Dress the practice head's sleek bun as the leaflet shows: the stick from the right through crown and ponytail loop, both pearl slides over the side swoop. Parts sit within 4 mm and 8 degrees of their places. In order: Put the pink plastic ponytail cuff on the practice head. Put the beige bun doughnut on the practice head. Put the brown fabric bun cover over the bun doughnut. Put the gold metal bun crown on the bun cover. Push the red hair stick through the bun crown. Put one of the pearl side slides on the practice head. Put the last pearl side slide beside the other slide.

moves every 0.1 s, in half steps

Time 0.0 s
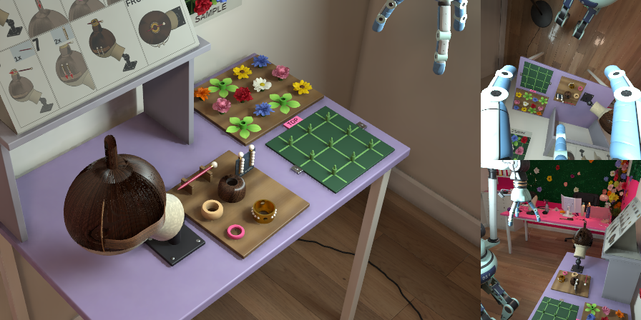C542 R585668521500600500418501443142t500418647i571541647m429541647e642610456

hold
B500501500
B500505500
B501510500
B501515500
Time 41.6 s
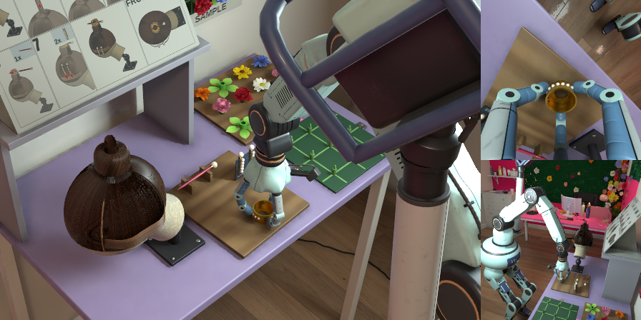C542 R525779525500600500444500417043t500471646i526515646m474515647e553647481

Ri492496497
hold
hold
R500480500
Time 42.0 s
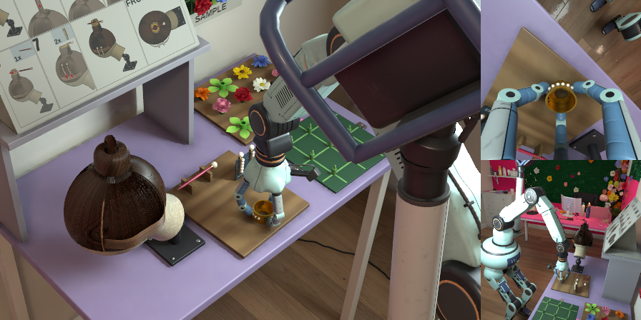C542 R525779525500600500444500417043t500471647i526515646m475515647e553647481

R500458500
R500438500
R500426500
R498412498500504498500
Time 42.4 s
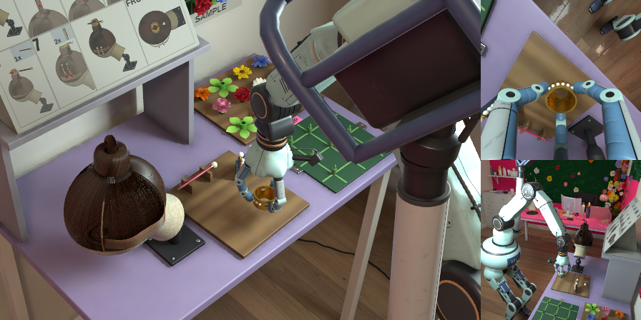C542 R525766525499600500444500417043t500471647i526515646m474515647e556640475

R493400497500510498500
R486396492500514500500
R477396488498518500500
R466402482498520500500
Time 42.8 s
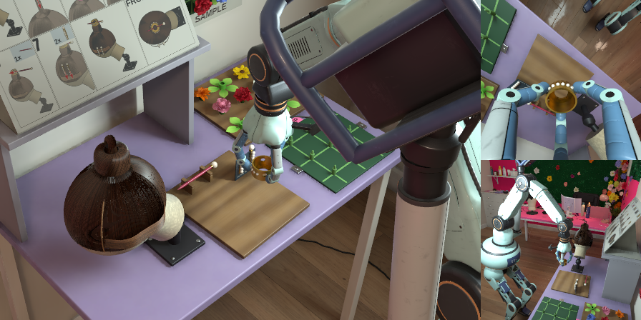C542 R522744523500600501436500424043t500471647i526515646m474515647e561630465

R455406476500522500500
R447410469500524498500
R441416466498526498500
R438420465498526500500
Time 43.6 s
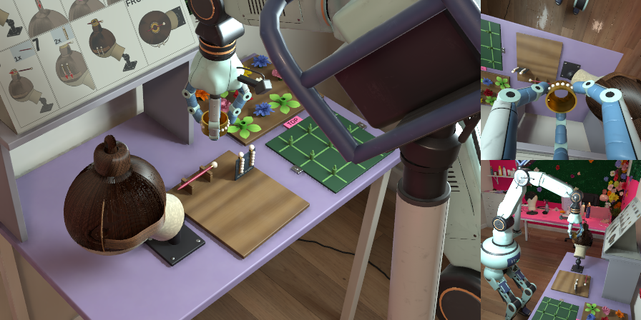C542 R496705508500600500411501455043t500471647i526515646m474515647e560624453

R434426462500526500500
R429436458498524502500
R422446454498524502500
R417460449498524500500
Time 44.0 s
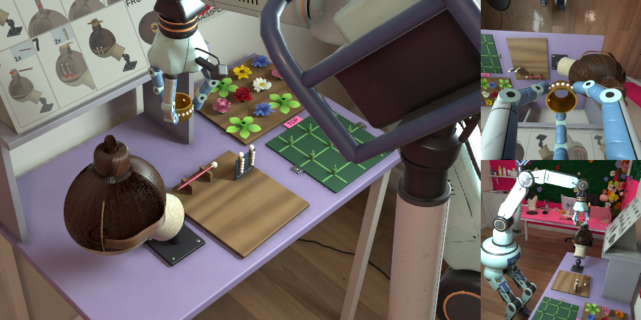C542 R481691499500600501404500473043t500471647i526515646m474515647e553626451

R412472445500522500500
R417488449500518500500
R426500453498516500500
R438504461498512500500
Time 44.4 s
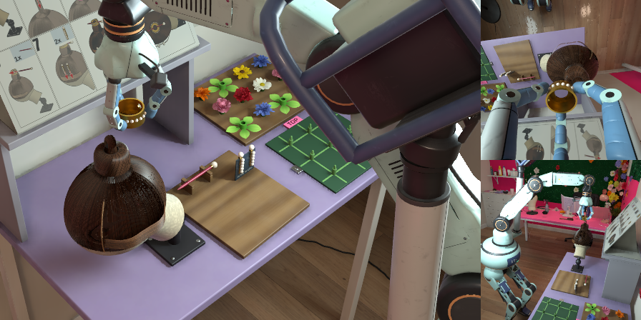C542 R462687488501600500401501489043t500471647i526515646m474515647e539635450

R454506470500508502500
R474504482
hold
hold
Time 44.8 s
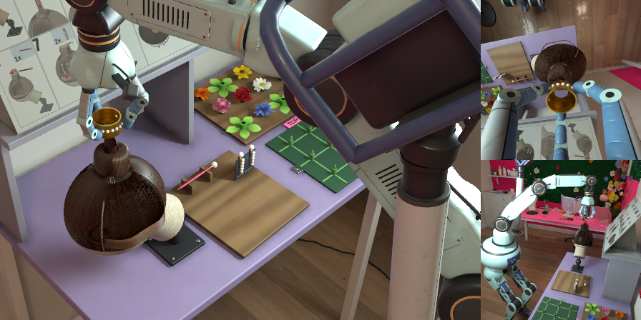C542 R456687484500600501400500492043t500471647i526515646m474515647e534639449

hold
hold
hold
R502506502498504500500
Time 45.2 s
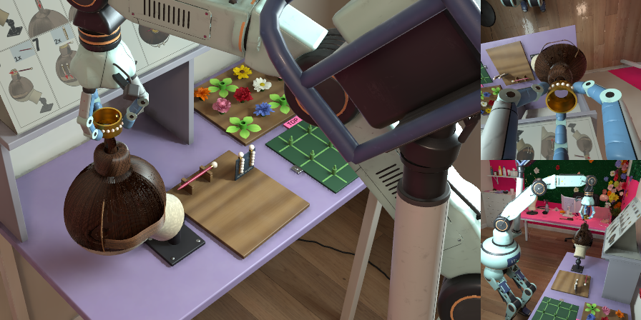C542 R456688484500600500400500493043t500471647i526515646m474515647e534638449

R504512501498508498500
R502516502
R500520500
R502522500
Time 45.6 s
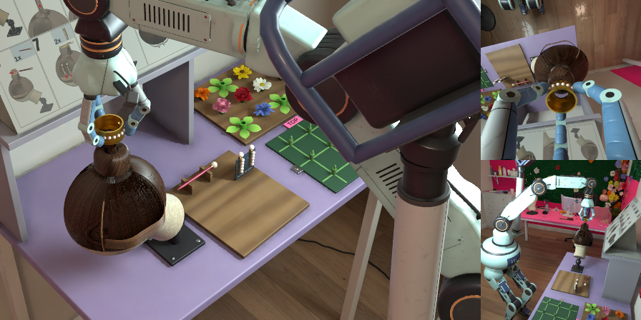C542 R456692484501600499400501496043t500471647i526515646m474515647e535638450

R500522500
R500522500
R500522498
R500520498
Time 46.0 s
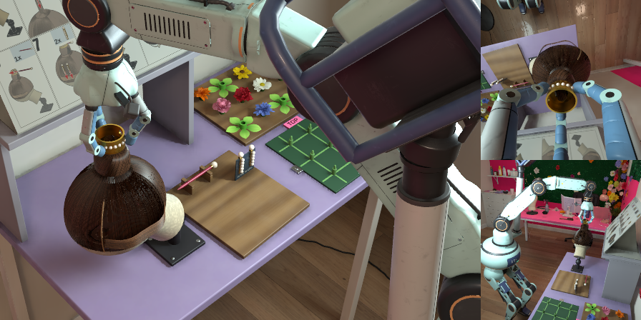C542 R456697484501600499400501496043t500471647i526515646m474515647e535638450

R500518500
hold
R500502500m509496497
hold
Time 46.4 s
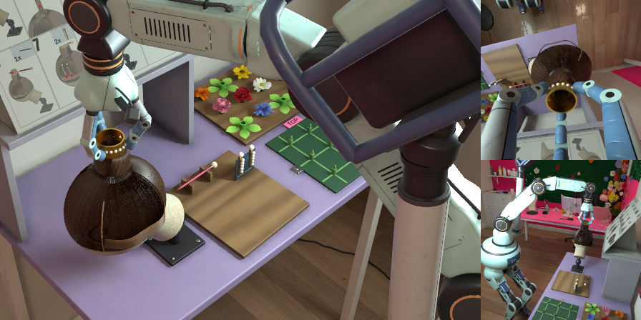C542 R456699484501600499400501496043t500471647i526515646m475516647e535638450

hold
Rt500503499i496498499m505498499
Rt500499500i499500500m500499500
Rt500498500i502501500m498501500
Rt500496500i503502500m496502500
Rt500491500i508505500m492504500
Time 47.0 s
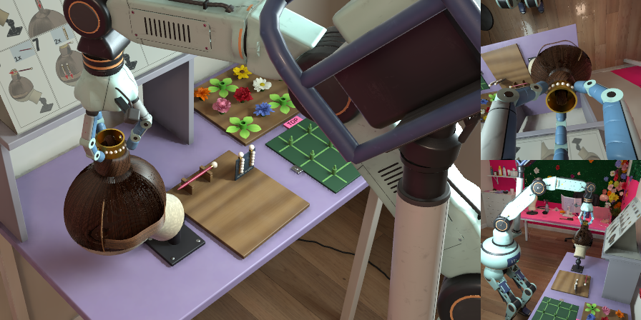C542 R456699484500600500400500496050t500468647i529517647m472517647e536638450

Ri506503500
Rm496502500
hold
R500490500
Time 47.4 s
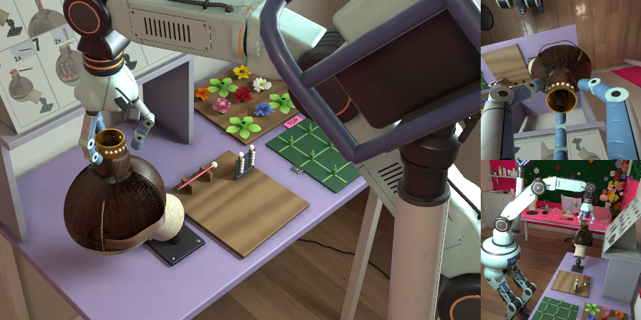C542 R456698484501600499400501496062t500461647i534519647m466520647e536638450

R500470500
R500452500
R500442500
R500452500
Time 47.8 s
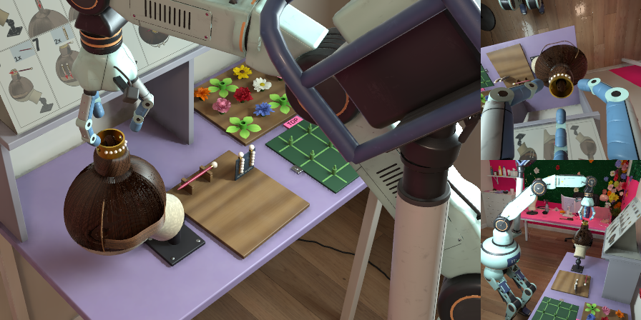C542 R456688484500600500400500496062t500461647i534519647m466520647e535638450

R500478500
hold
hold
hold
R519504523500498500500t500506500i495497500m506496500
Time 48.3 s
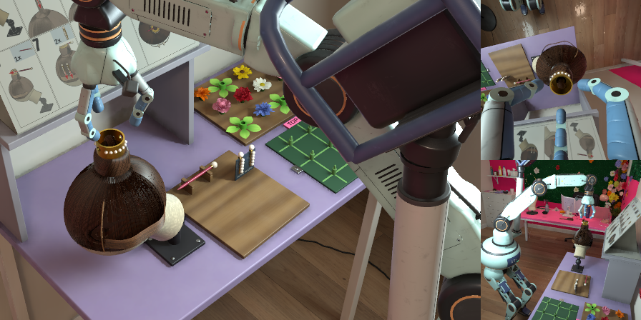C542 R456686484501600499400501496062t500461647i534519647m466520647e534639450

R537508546t500512500i489494500m511493500
R552512561500496500500t500512500i489494500m511493500
R560514568500494500500t500512500i489494500m512493500
R562516572500494500500t500502499i497498499m504498498
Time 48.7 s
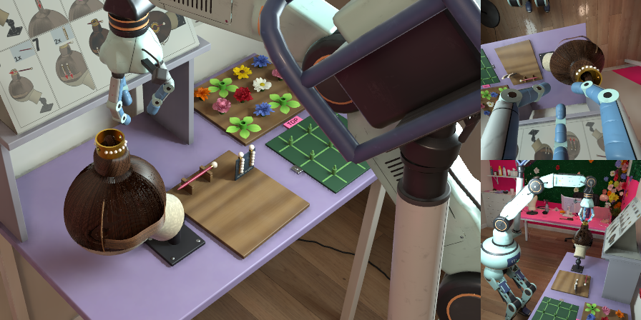C542 R467689496500600499400500492036t500474647i523513647m478513647e541635454

R563520576500494500500t500506498i492496497m508495497
R562526578500492500500t500502499i498499499m503499499
R560534578502492500500t500505499i495497498m506497498
R555542575502492500500t500506498i493496497m508496497
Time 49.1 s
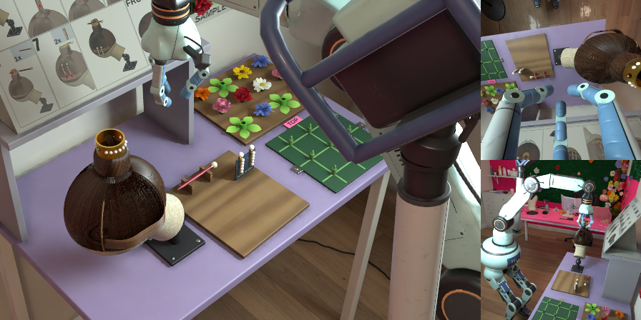C542 R481695513500600499401500487024t500479645i518510645m484509645e548633459

R552548572502492500500t500507498i491495497m508495496
R548558570502492500500t500497502i503502502m497502502
R541566567500490500500t500499501i501501501m499500501
R534572563500490500500t500497502i504502503m496502503
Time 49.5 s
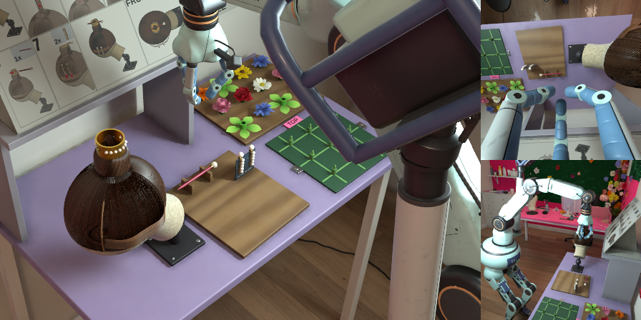C542 R492707529500600499402500480018t500481645i515509645m487508644e551636467

R530578560502492500500t500503499i497498499m502499499
R522584553502492500500t500499501i503501502m496502502
R518588550502492502500m496502502
R513592544502492502500
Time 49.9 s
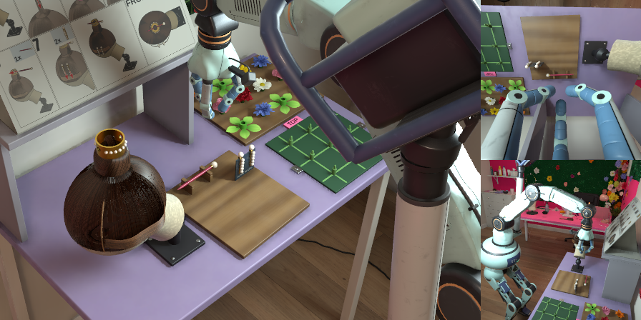C542 R497726541500600499404500473021t500481646i516509646m485509646e549644475

R510594541502492500500
R505594540500492500500
R505594540500494500500
R505588538502494502500
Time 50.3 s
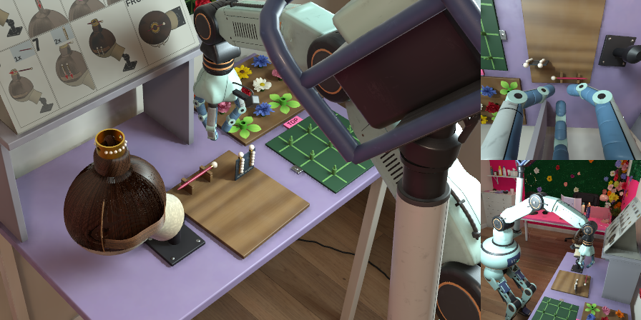C542 R499747550500600499405500468023t500480646i517510647m483510647e547657484

R506576533502494502500
R505566528
R504554522502498500500
R502530512
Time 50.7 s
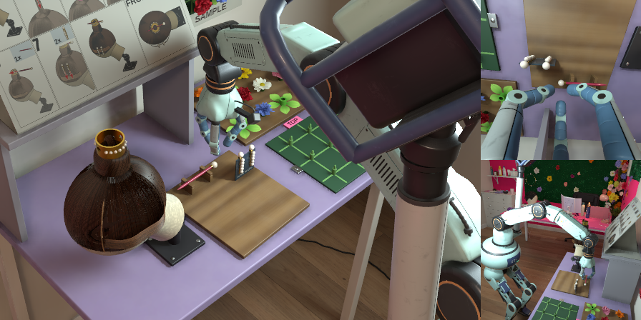C542 R500762556500600499406500465023t500480646i517510647m483510647e545668490

hold
hold
hold
hold
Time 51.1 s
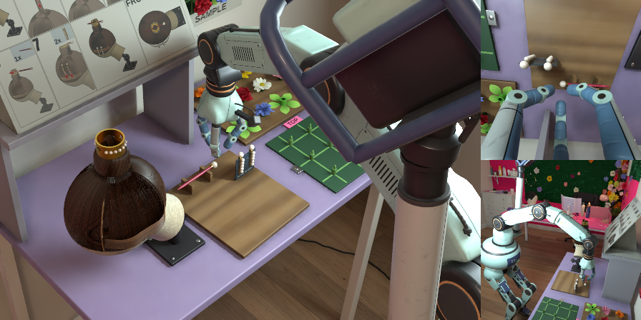C542 R500763557500600500406500465023t500480646i517510647m483510647e545668490

R498522502500498500500
R497544505
R497552505
R498546502
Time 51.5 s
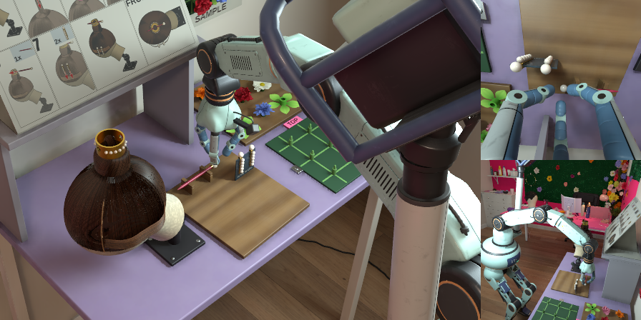C542 R499770557500600500407500464023t500480646i517510647m483510647e544674491

R500536500
R500524500
R500514500
hold
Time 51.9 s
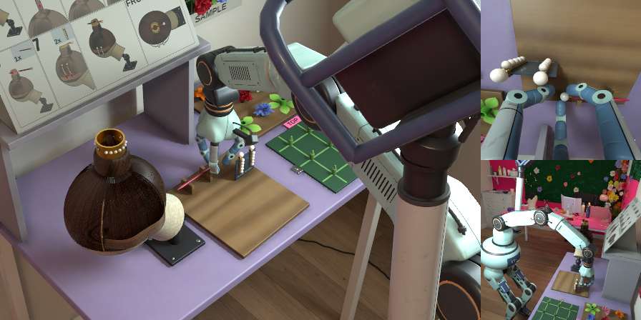C542 R499776558500600500407500464023t500480646i517509646m483510647e543677492

hold
Ri499501500m503499500
Ri497500500
hold
Rm502498500
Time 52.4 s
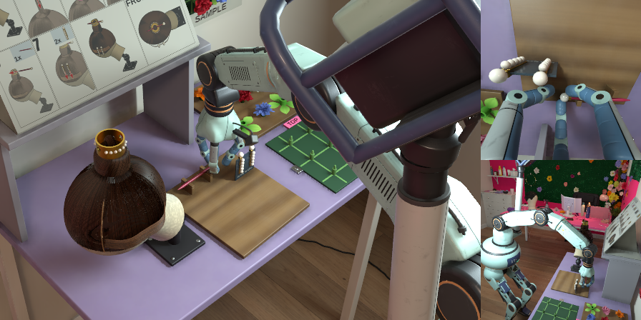C542 R499776557500600500407500464020t500480646i515509646m485509647e543677492

Ri498500500m502498500
hold
Ri498500500m503499500
hold
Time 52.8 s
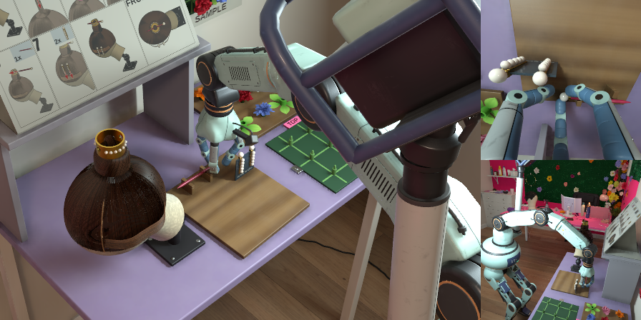C542 R499776557500600500407500464019t500480646i515508647m486508648e543677492

Ri497500500m503499500
hold
hold
Rm503500500
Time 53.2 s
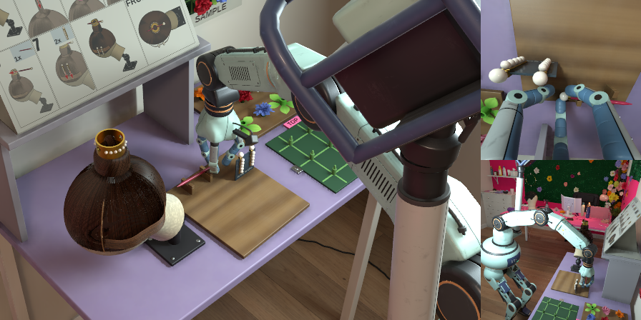C542 R499776557500600500407500464018t500480646i514508647m486508648e543677492

R500498500
R500490500
R500482500
R500472500
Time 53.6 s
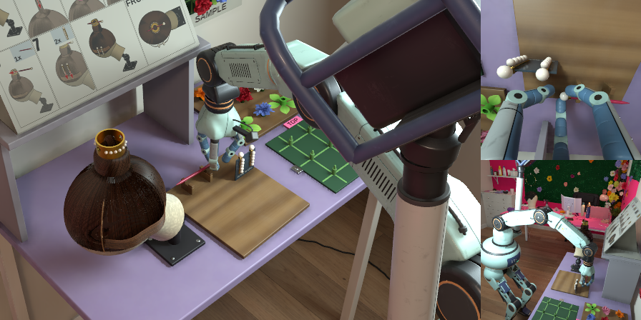C542 R499773557500600500407500464019t500480646i514509648m487508649e544676492

R500466500
R500462500
R500462500
R500476500498498500500
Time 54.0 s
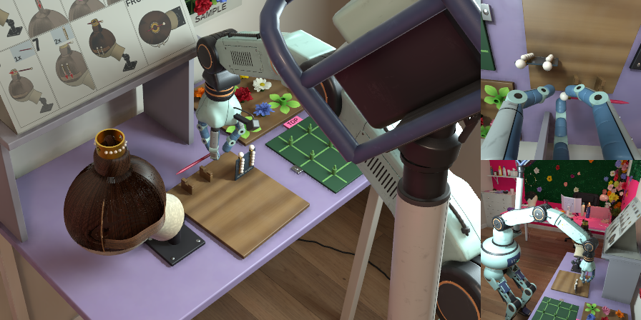C542 R499765557500600500407500464019t500480646i514509648m487508649e544671491

hold
R500500500
hold
R500494498
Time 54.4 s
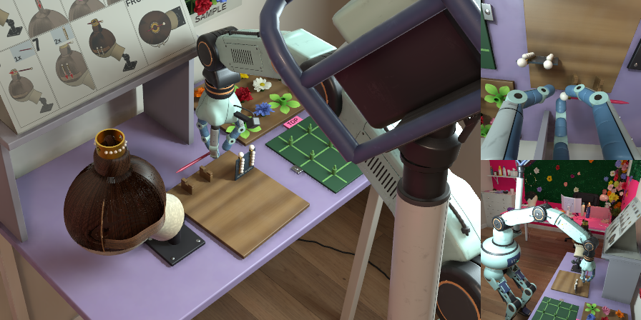C542 R499765557500600499407500463019t500480646i514509648m487508649e545671491

R500474488502502500500
R497448476502502502500
R498428466502500502500
R496416460504500501500
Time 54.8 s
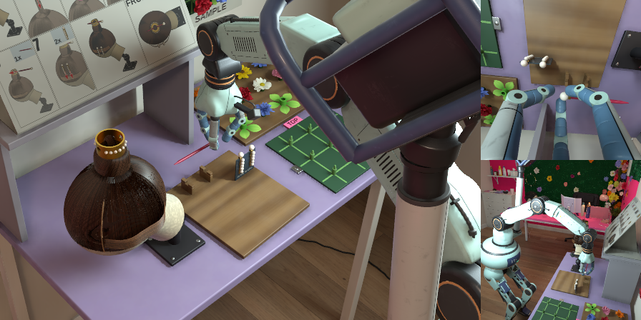C542 R499752552499600502407500464019t500480646i514509648m487508649e546661486

R496410456505500503500
R495406454505500503500
R495406452505502503500
R495408452505502503500
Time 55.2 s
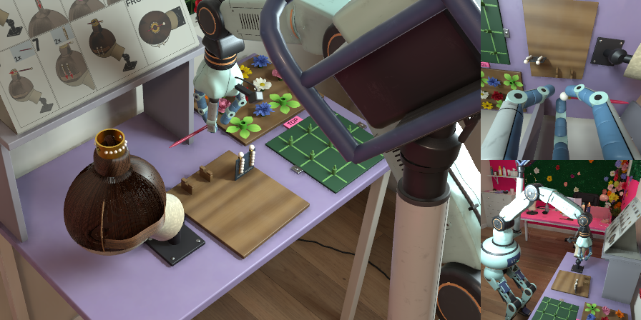C542 R498732541496600507406498465019t500480646i514509648m487508649e551643475

R495410452505500503500
R494408448505500503500
R492412447502502502500
R489412443502502502500
